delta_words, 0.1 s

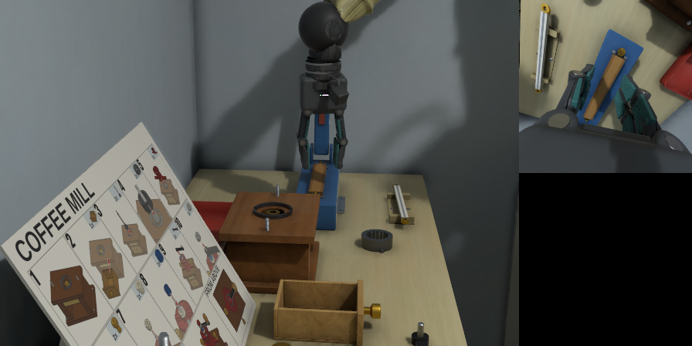R 109 389 1332, 0 100 -1, -100 0 -2, 46. Camera 504, 0 30 95, 100 1 0

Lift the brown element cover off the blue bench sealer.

R left 4 down 5 away 32 cw 7
